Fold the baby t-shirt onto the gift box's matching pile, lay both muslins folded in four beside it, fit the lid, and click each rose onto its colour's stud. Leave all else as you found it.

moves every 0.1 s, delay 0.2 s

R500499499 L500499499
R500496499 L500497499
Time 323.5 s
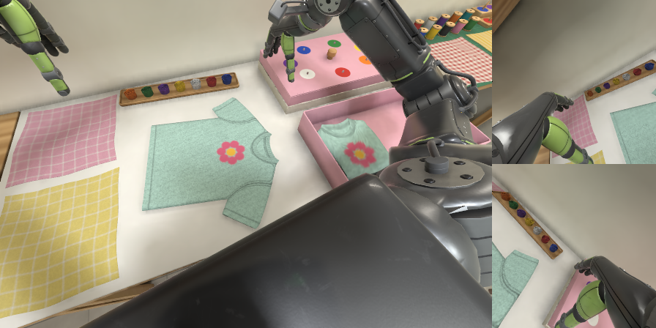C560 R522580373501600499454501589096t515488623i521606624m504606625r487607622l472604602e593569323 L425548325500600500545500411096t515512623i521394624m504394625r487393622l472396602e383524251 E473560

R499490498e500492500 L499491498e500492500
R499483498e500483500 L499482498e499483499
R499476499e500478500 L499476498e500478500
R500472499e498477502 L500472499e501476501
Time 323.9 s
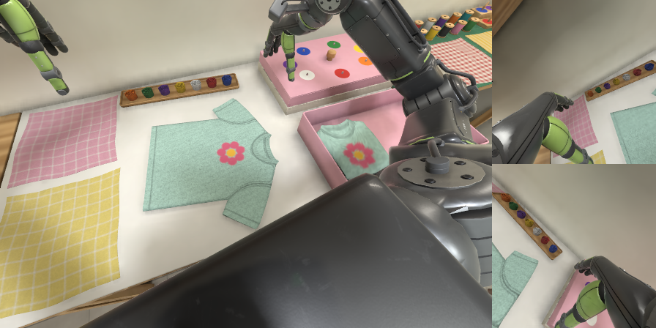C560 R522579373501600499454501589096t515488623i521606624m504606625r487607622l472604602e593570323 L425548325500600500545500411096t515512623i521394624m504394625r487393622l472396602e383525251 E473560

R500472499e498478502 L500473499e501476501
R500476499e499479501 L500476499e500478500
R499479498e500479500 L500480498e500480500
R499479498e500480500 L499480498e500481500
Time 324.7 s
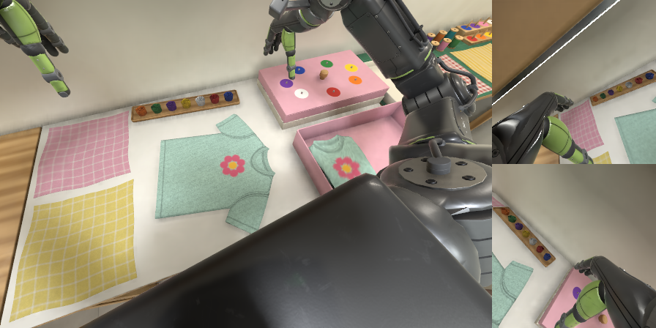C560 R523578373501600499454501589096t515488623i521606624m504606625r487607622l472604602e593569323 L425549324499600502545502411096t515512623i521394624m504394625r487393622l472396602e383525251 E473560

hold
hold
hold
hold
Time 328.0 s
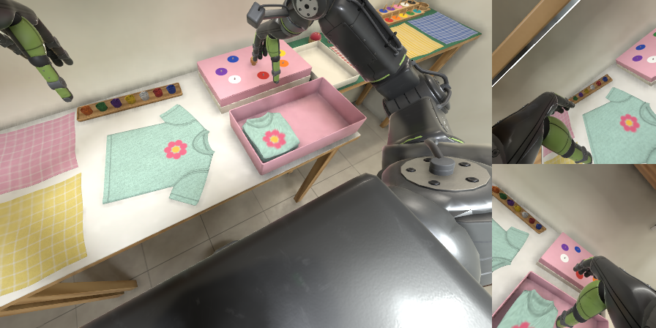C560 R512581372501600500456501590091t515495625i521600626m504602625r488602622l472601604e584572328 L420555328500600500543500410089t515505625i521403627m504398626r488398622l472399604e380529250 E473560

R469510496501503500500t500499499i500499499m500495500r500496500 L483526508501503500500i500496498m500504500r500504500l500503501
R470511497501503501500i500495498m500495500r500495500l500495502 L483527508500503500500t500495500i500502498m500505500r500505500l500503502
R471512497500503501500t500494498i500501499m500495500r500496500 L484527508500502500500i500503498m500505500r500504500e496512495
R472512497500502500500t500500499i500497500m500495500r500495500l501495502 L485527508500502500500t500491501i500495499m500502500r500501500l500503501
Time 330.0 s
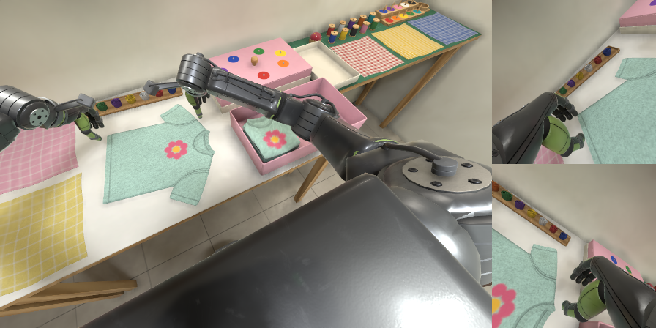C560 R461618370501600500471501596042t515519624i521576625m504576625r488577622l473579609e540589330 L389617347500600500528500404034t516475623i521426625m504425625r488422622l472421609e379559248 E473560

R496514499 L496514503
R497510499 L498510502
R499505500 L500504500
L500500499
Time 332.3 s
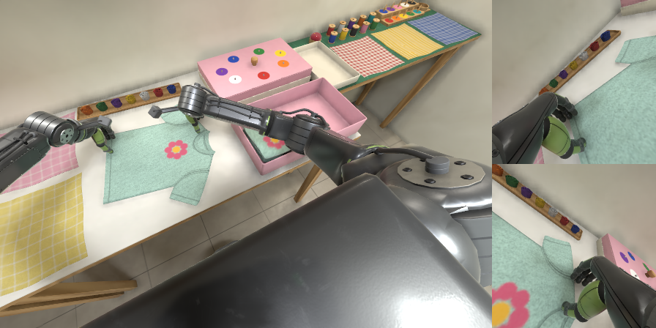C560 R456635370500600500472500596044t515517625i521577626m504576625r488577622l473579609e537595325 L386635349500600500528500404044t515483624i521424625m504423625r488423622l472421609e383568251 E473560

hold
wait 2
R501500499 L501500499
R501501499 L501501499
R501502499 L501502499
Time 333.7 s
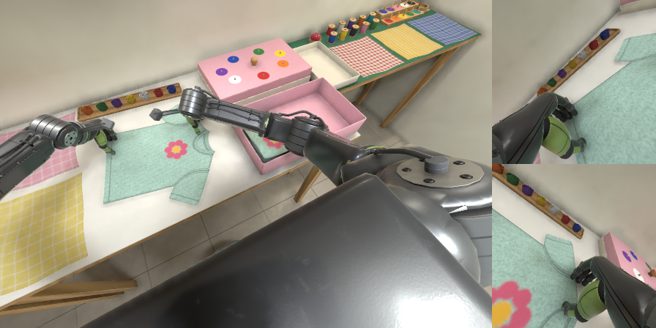C560 R455637370500600500472500596044t515517625i521577626m504576625r488577622l473579609e537596325 L386637350500600501529501404044t515483624i521424625m504424625r488423622l472421609e383570252 E473560

Li500499500
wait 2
Rt501501500i500499500r500495500l500496500 Lt500498500r500504500l500505500
Rt501510499i500494499m500497500r500493500l500494500 Lt501490499i500504500m501503500r500506500l500507500
Rt502519496i500490498m500495499 L500503498t501481497i500509499m501505499
Rt502524494i500488497m500493498r500497500l500497500 Lt502476494i500512498m500507498r500504500l500503500
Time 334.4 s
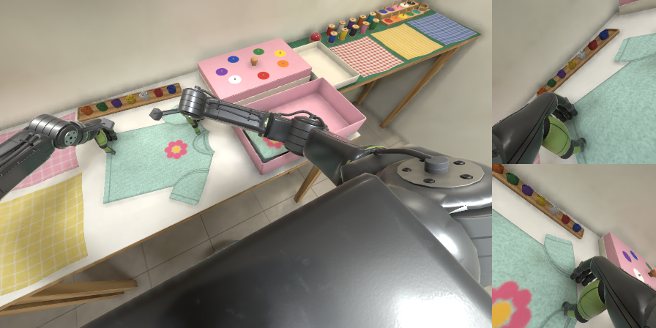C560 R455637371500600499472500596044t515517624i521576626m504576625r488576622l472577609e536596325 L386637350500600501528501404044t515483624i521424625m503424625r488424622l472422609e383570253 E473560

Rt501516496i500491498m500494498r500496500l500496500 Lt501485496i500510498m500506499r500505500l500504500
R502502499t500504500i500496500m500496500r500495500l500495500 L501502498t500497500i500505500m500504500r500506500l500505500
Rt499495502r500495500l500495500 L501502498t499505503i500501501r500505500l500505500
R502502499t499493503i500501501r500496500l500496500 Lt499507503i500499501m500501501r500504500l500504500
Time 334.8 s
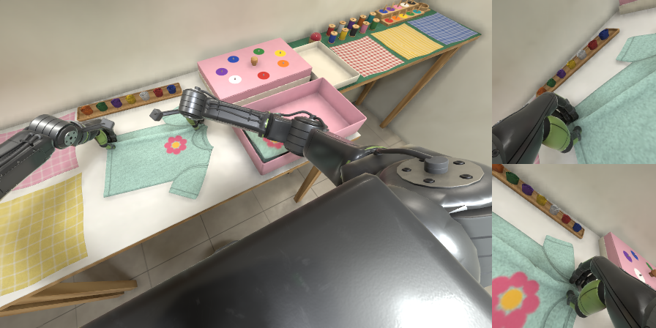C560 R456638370500600500472500596012t516539620i521564623m504569623r488569622l472572609e537596325 L386637350500600500528500404012t517461620i521435623m504432623r488431622l472429609e384570252 E473560

R502503499500500500500t499494502i500501501m500500501r500497500l500497500 L501503498m500502501r500504500l500504500
Rt500494502l500498500 Lt500504501l500504500
L501504498t500503501
Rt500494502i500503501m500501501r500501500l500501500 Lt500505501i500498501m500499501r500499500l500499500
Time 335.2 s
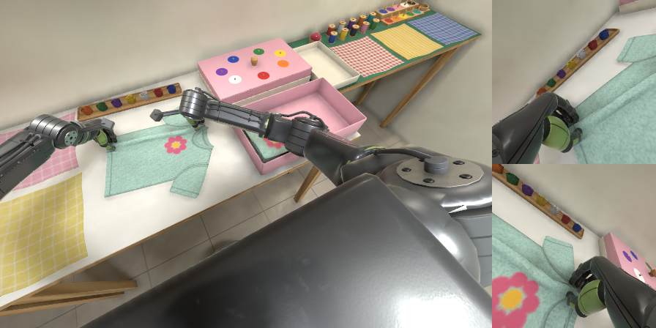C560 R455638370499600500472499596015t516535622i521564624m504567624r488564622l472566609e537597325 L386637350500600501528501404016t515466623i521436624m504434624r488437622l472435609e384570253 E473560

Rt499492502i500505501m500502501r500505500l500505500 Lt500507501i500495501m500496501r500494500l500493500
Rt499490502i500506501m500503501r500507500l500507500 Lt500509501i500494501m500494501r500491500l500491500
Rt499490502i500505501r500506500l500506500 Lt500508501i501493501l500493500
Rt500490502i500504501m500503501 L500504498t500507501i501494501m500495501
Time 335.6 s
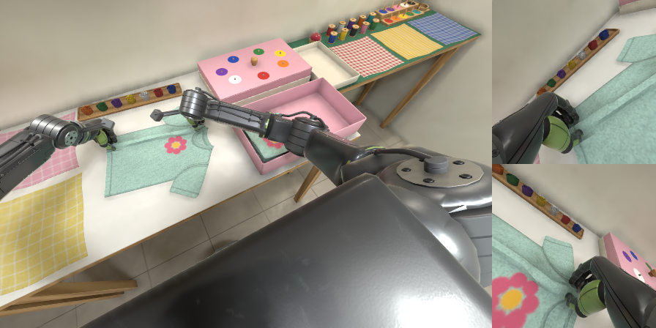C560 R455638371499600500472499596019t516532623i521565625m504567625r488565622l472567609e537597325 L386637350500600501528501404019t515469623i520436624m504435625r488436622l472434609e384570253 E473560

R502503499t500490501i500503500m500503500 Lt500506501i501494501m500496501
Rt500490501i500503500 L500504498m500496501
Rt500493501i501500500m499499500r500498500l500498500 Lt500501500i500498500m500498500r500504500l501504500
Rt500505500i500497500m500498500r500495500l500495500 Lt500490499i500504500m500502500r500506500l501505500
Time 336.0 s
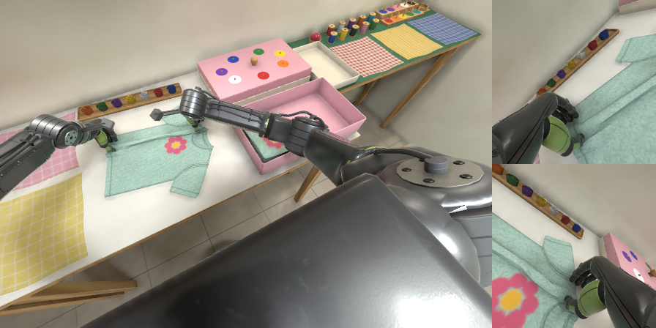C560 R455637371499600500472500596029t515526624i521570625m504570626r488571622l472573609e537596325 L386637351500600501528501404031t515476624i521431625m504430625r488429622l472428609e383570253 E473560

Rt501518496i500490498m500495499 L500503498t501479495i499510498m500505499
Rt503529490i499485496m500492497 Lt503470490i499515496m500508498l500502500
Rt503528488i499485495m500491497r500497500l501497500 L500503498t503475490i499514496m500509498r500502500l500503500
Rt501514495i500491498r500497500l501497500 Lt501490496i500507498m500505499r500503500l500504500
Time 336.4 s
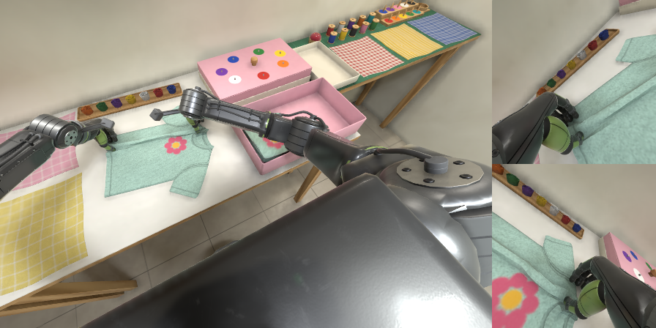C560 R455637370499600500472500596023t515530623i521567625m504569625r488566622l472568609e537596325 L386637350500600500528500404020t515467623i521434625m504432625r488435622l473432609e383570253 E473560

Rt500504499i500495499m500498500r500497500l500497500 L501502497t500498500i500504500m500502501r500504500l500504500
R502502500t500500501i500497500m500499501r500497500l500497500 L501503498t500502501i500503500m500500501r500504500l500503500
R501503500t499497502i500498500r500496500l500497500 Lt499505502i500501500l500503500
Rt499494503i500499501m500500501l500497500 Lt499506503i500500501m500499501r500502500l500503500
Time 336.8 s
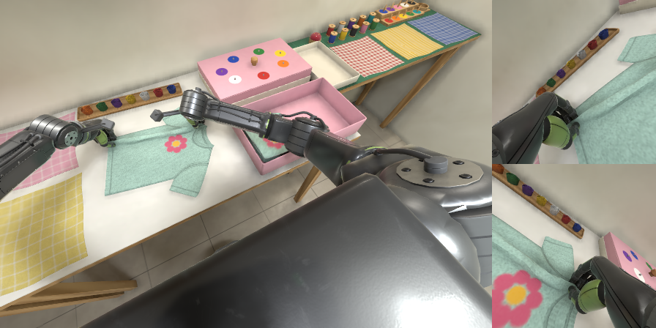C560 R456638370499600500472500596001t517546619i521561624m504562623r488563622l473565609e537597325 L386638350500600500528500404000t517454619i521440623m504439623r488438622l473436609e384570252 E473560

Rt499494503i500500501 L500504498t499506503
Rt499493503i500502501m500501501r500501500l500501500 Lt500506502i500498501m500498501r500499500l500499500
Rt499491503i500503501m500502501l500501500 Lt500506502r500498500l500497500
Rt499489503m500501501r500503500l500503500 Lt500507502i500497501m500498501r500496500l500496500
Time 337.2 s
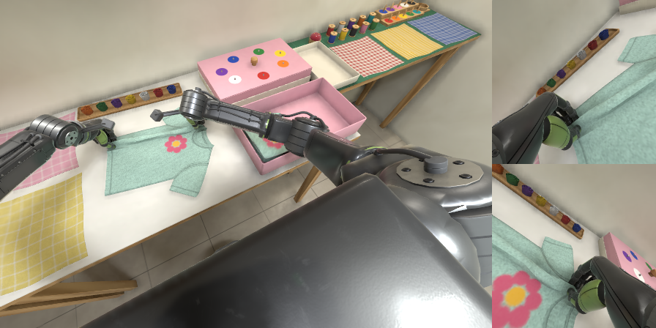C560 R455638371499600501472499596004t516542621i521559624m504562624r488559622l472561609e537597325 L386637350500600501528501404005t516460622i520441624m504439624r488441622l473440609e384570253 E473560

Rt499491503r500499500l500499500 Lt499505501r499500500l500500499
Rt500503500i500498500m500498500r500497500l500497500 Lt500494498i500501500m500500501r500503500l500503500
R502504499t501513495i500492497m500496498 L500504498t502483494i500507498m500503499
Rt502519492i500488496m500494497r500498500l500498500 Lt503475489i500511496m500506498
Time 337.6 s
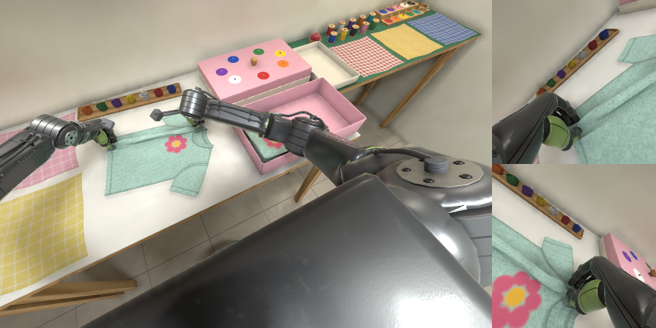C560 R455637371499600500472499596010t516537623i521561625m504563625r488561622l472563609e537597325 L386637351500600501528501404010t515464623i520440624m504439624r488438622l473437609e384570253 E473560

R502502500t502518492i500489496m500494498r500498500l500498500 Lt503477488i500513495m500506497r500501500l500501500
R502502500t504527486i499484494m501492497 L501503497t504473486i499515494m500506498r500501500l500501500
Rt504528485i499483493m501492497 Lt504473485i499516494m500506498
R502503500t504529484i499482493m501491497r500499500l500499500 Lt504472484i499517493m500506498r500502500l500502500
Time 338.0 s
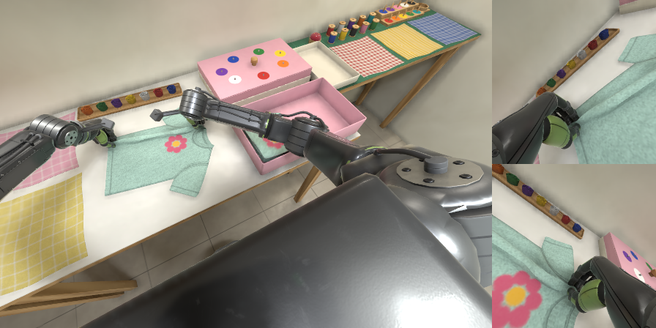C560 R455638370499600500472500596001t516543621i521558624m504560624r488558622l472559609e537597325 L386637350500600500528500404000t516456621i521442624m504443623r488442622l472440609e384570253 E473560

Rt504529483i499481492r500499500 Lt504472484i499519493m500507498r500502500l500502500
Ri499480492m500490496r500498500l500498500 Li499519492r500502500l500502500
Rt504529483m500490496 Lt504471483i499520492m501507497r500502500l500502500
Lm501507497l500502500
Ri499479491
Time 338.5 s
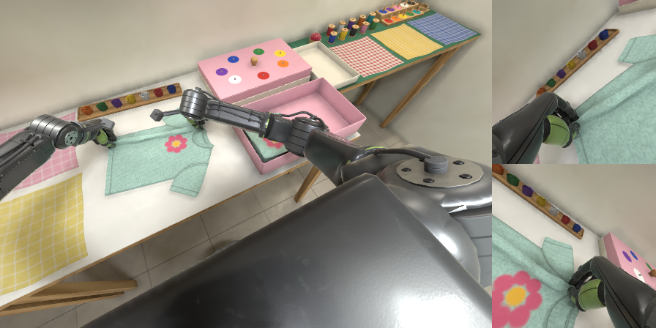C560 R455638371499600500472499596000t516544622i520559625m505559625r488555622l472557609e537597325 L386637350500600501528501404000t516455621i520441624m504444624r488444622l472442609e383570253 E473560

Rt504530482m500489495r500499500 Lr500501500
hold
Lt506470483i502521492m500507497
Rl500499500
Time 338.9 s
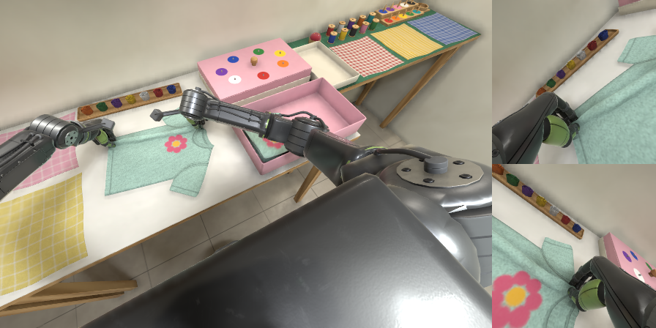C560 R455638371499600500471499596000t515544622i517559625m504558625r488554622l472556609e537597325 L386637350500600501528501404000t514455621i518441625m504444624r488446622l472444609e383570253 E473560

Li499521491m501508497r500501500l500501500
Lt504471483m501509496
Lr500502500l500502500
Li496519491
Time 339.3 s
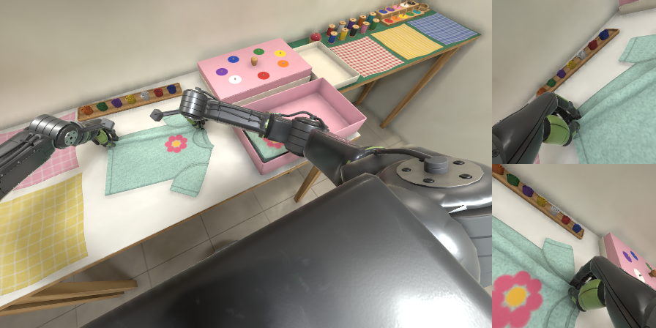C560 R455638371499600500471499596000t514544622i516559625m503558625r488554622l472556609e537597325 L386637350500600501528501404000t515453621i525444625m504444624r488447622l472444609e384570253 E473560

hold
hold
L500504498t505471483i492516493m500510496
hold
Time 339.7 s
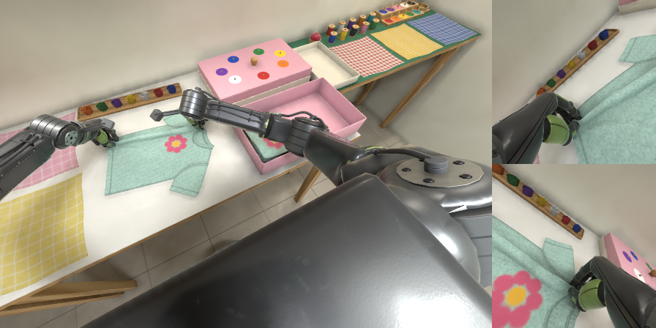C560 R455638371499600500471499596000t514544622i516559625m503558625r488554622l472555609e537597325 L386637350500600501528500404000t515452621i528446624m504443624r488448622l472446609e384570253 E473560

hold
Li495518491
Li496519491m502511495
hold
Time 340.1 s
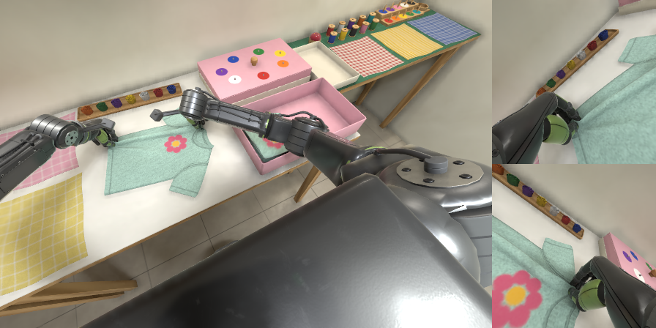C560 R455638371499600500471499596000t514544622i516559625m503558625r488554622l472555609e537597325 L386637351500600501528501404000t513452621i523445625m503443625r488448622l472446609e383570253 E473560

Li492516492
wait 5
R502500500 L500501498
R502497500501500499500 L500498497500499501500
R502491501 L500493498
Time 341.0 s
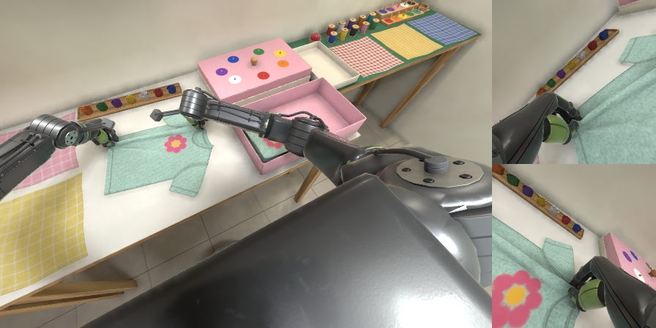C560 R455638371499600500471499596000t514544622i516559625m503558625r488554622l472555609e537597325 L386637351500600501528501404000t514451621i526446625m504443625r488448622l472446609e384570253 E473560

R502486502502500500500 L500487497501499501500
R501480502502499501500 L500480498502499501500
R501478502502499501500 L501478498503498501500
R500476503502499501500 L501476499503498501500
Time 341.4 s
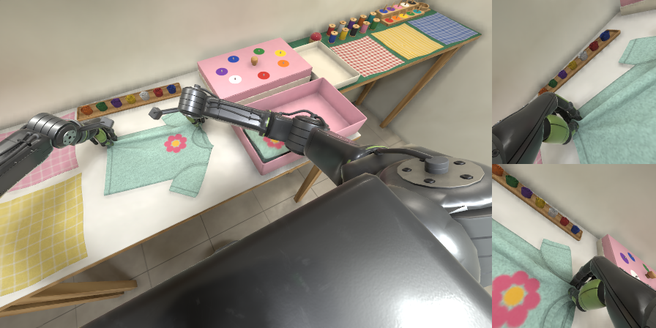C560 R456635370500600502471498596000t514544622i516559625m503558625r488554622l472555609e537596325 L386635349499600501529501404000t514451621i526446625m504443625r488448622l472446609e383569251 E473560

R500476503503498500500 L501476499502498501500
R500474503503498500500 L500475499502498501500
R500475503502499501500 L500475499502498501500
R499474504503499501500 L501474499503498501500
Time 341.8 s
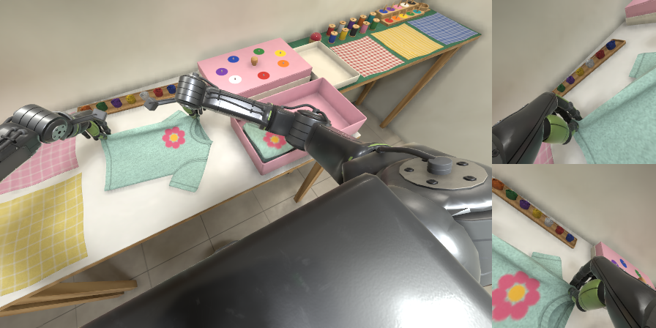C560 R455625372498600505469494595000t514544622i516559625m503558625r488554622l472555609e538593327 L386625349498600505531505405000t514451621i526446625m504443625r488448622l472446609e380565249 E473560

R499475503504498501500 L501474499504498502500
R499475503505498502500e501490507 L501475498505499503500e495490495
R499476503506499503500 L501476498505499503500
R499475503506499503500 L500475499505498502500
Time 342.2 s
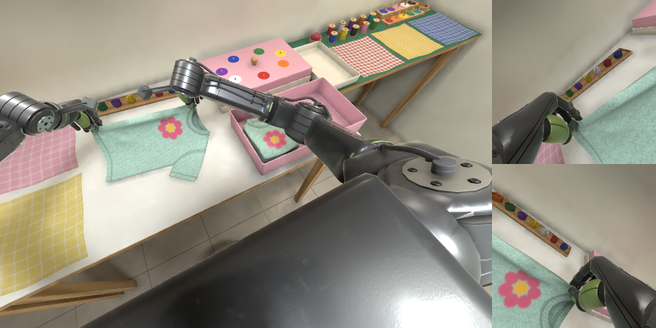C560 R455614374497599510467490594000t514544622i516559625m503558625r488554622l472555609e537589329 L386615349496599510534510407000t514451621i526446625m504443625r488448622l472446609e379562246 E473560

R499474503505498502500 L500475499506498502500
R498475503505498502500 L501475499506499503500
R498475503506498503500 L500475499505498503500
R498476502506498503500 L500475499505498502500
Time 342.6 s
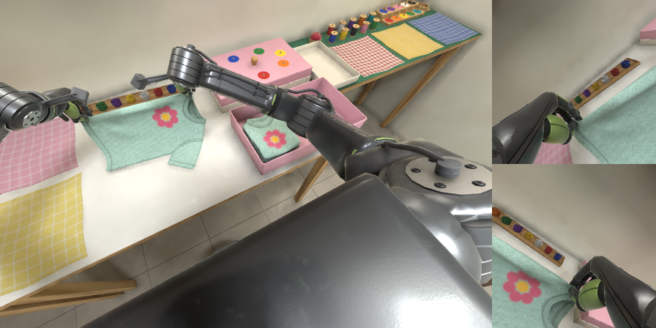C560 R453604376493598518465481592000t514544621i516560625m503558625r488554622l472555609e538586332 L386604349492598517536519409000t514451621i526446625m504443625r488448622l472446609e377559244 E473560

R499475503506498502500 L500476499506499502500
R498475503505498502500 L500475499506498503500
R498475503505499503500 L499475500505498503500e498491497
R497475504506498503500 L500475500505498502500
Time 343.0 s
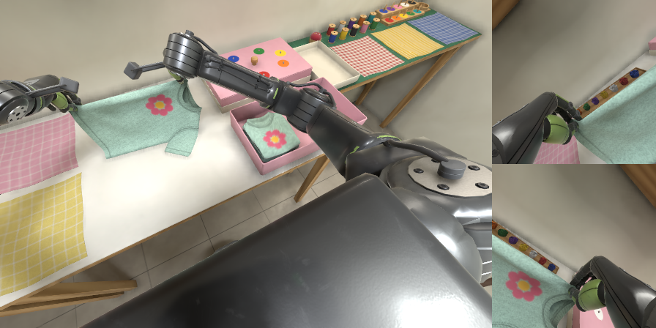C560 R452594377489596526463472589000t514545621i516560625m503558625r488554622l472555609e538583333 L385594349488596525537528411000t514451621i526446625m504443625r488448622l472446609e375556241 E473560

R497476504506498502500 L499476499506498503500
R498477503505498502500e499489505 L499476500506499503500
R497475503506499503500 L499476500505499503500
R497475504506499503500 L499475500505498502500
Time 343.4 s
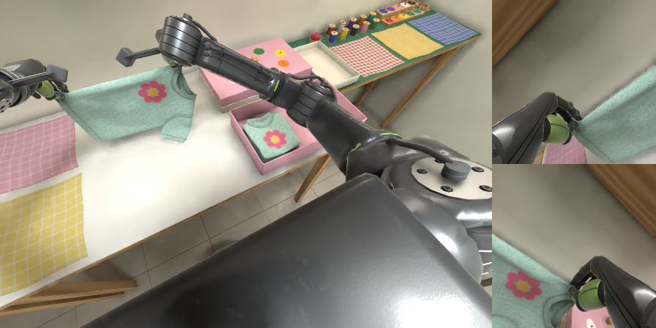C560 R450583380485593533462463585000t514545621i516560625m503558625r488554622l472555609e537580335 L385584350483593533538537415000t514451621i526446625m504443625r488448622l472446609e375553240 E473560

R497476504505498503500 L499475500506498502500
R498477504505498502500 L499476499506498503500
R497478503505498502500 L499478499505499503500
R497481502505499502500 L499481500504499502500
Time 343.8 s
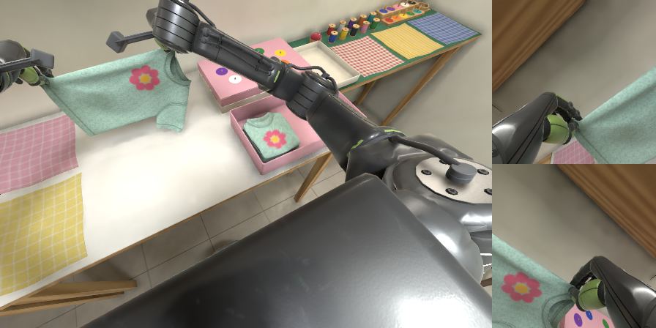C560 R448573382481589540462455581000t514545621i516560625m503558625r488554622l472555609e536575336 L383573350479589540539545419000t514451621i526446625m504443625r488448622l472446609e374551240 E473560

R498485502504499502500 L500485500503499501500e500493501
R499488502 L500488500503499501500
R500491501502499501500 L500491500
R501495500 L501494500501500501500
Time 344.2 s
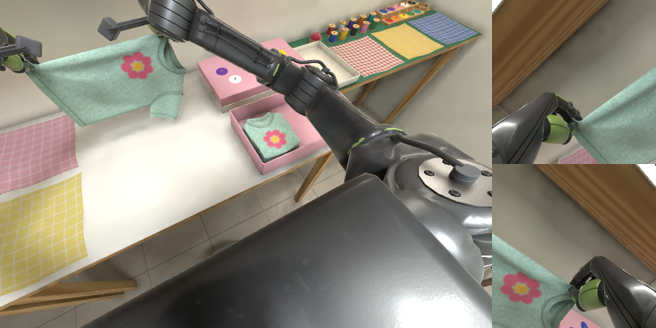C560 R447565383478586546461449577000t515545621i516560625m503558625r488554622l472555609e535573337 L383565351476586545539551423000t514451621i526446625m504443625r488448622l472446609e374549239 E473560

hold
hold
L501499499
hold
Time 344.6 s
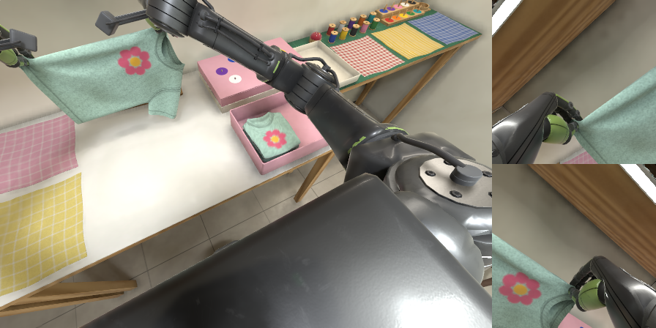C560 R446563384476585547461447575000t515545621i516560625m503558625r488554622l472555609e535572337 L382563351475585546539553424000t514451621i526446625m504443625r488448622l472446609e374548239 E473560

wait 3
R501501501 L500501500
R500503502 L500503502
R499506503 L499506503
R499507503 L499507503501500500500
R500509503 L499509502
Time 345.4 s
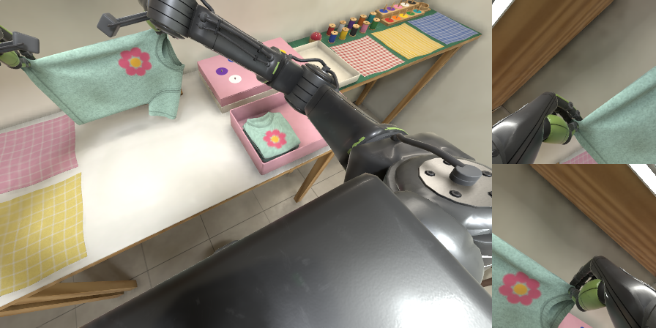C560 R446564385476585547461447575000t515545621i516560625m503558625r488554622l472555609e535572337 L382564352475585546539553424000t514451621i526446625m504443625r488448622l472446609e374549239 E473560

R500510502500500501500 L500510502
R500511502e504503499 L500511501
R501511500e503503499 L501511500
R503510496 L502510496500500499500
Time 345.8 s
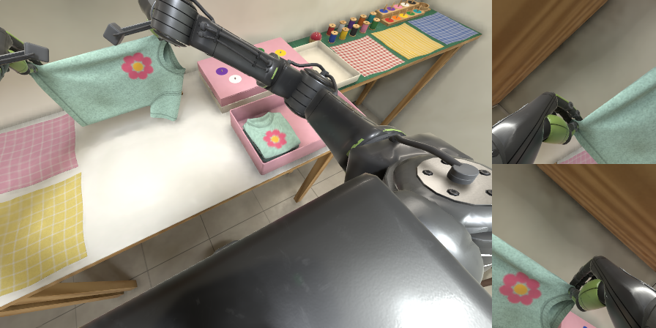C560 R445569386476585547461447576000t515545621i516560625m503558625r488554622l472555609e535574337 L381569353475585547539553425000t514451621i526446625m504443625r488448622l472446609e374551240 E473560

R505510491 L505510492
R508509487499500500500 L507509486
R510509483 L510508482
R511508480 L512508480
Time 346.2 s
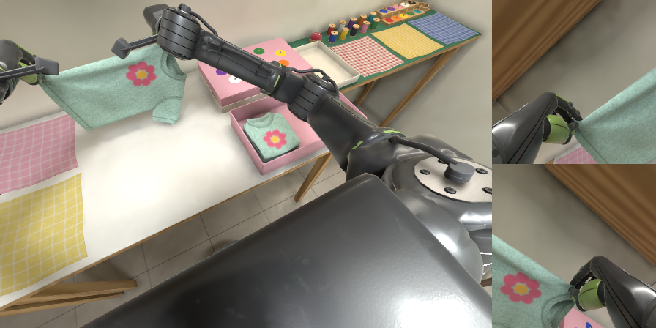C560 R446574384476585547461447576000t515545621i516560625m503558625r488554622l472555609e537577336 L382574351476585547539553424000t514451621i526446625m504443625r488448622l472446609e374554238 E473560

R512509479 L512508480499500500500
R511510481499500500500 L511509481
R509510483 L510510483
R509511484499500499500 L509511485499500499500e498502491
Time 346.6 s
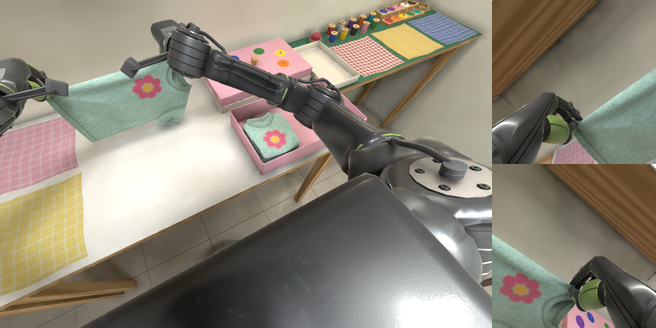C560 R450578377476585547461448576000t515545621i516560625m503558625r488554622l472555609e542581334 L386578344476585547539552424000t514451621i526446625m504443625r488448622l472446609e373556233 E473560

R508512485 L508512486e498501491
R508513486 L508512486
R508512486499500500500 L508513485
R508513486e509506497 L508513486499500500500
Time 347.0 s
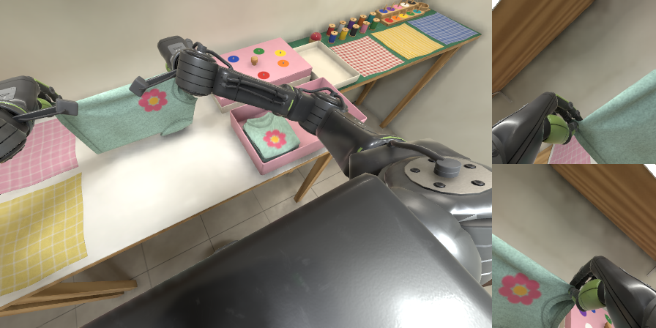C560 R454584369477586546461449576000t515545621i516560625m503558625r488554622l472555609e545586333 L390584336477586546540551424000t514451621i526446625m504443625r488448622l472446609e372558229 E473560

R508513486 L508513486
R508514486 L508514486
R508513486499500500500 L508514487
R508513486 L508513487499500500500
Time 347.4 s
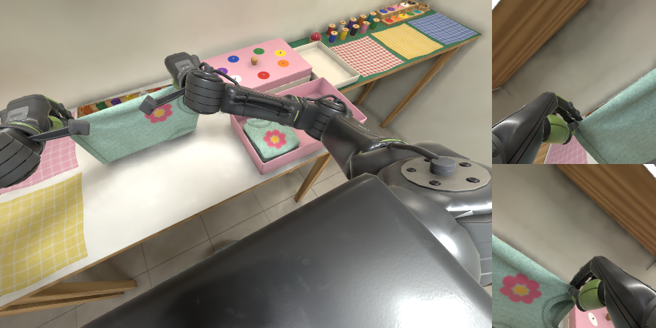C560 R457590364477586545461449577000t515545621i516560625m503558625r488554622l472555609e549589331 L393590331477586545540551424000t514451621i526446625m504443625r488448622l472446609e371560225 E473560

R508513486 L508513486
R508513486 L508513486
R508514486 L508513486
R508513486499500499500 L508513486
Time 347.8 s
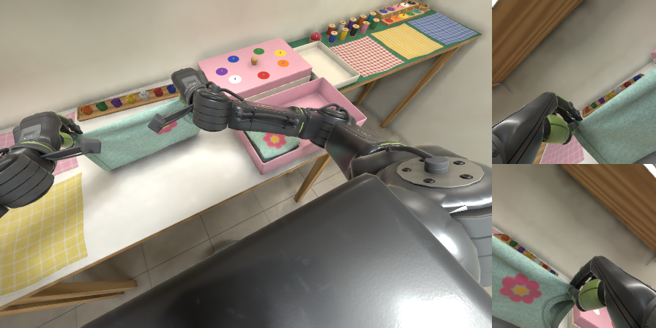C560 R460596358477587544461450577000t515545621i516560625m503558625r488554622l472555609e552593328 L396596325477587544540550423000t514451621i526446625m504443625r488448622l472446609e371563222 E473560

R508513487 L508513487
R508514486 L508514487
R507513486e509505494 L508514486499500500500e499502495
R507513486e508505495 L508513486
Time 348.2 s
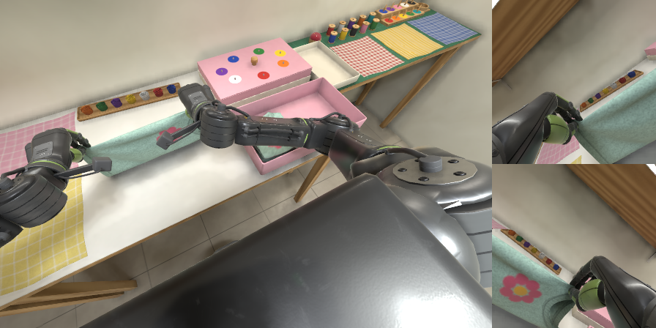C560 R462601353478587544460451578000t515545621i516560625m503558625r488554622l472555609e555596325 L398601320477587544540550423000t514451621i526446625m504443625r488448622l472446609e372566218 E473560

R508513487 L508512487
R508515486499500500500 L508514486
R508513486 L507513486
R508513486 L508513487
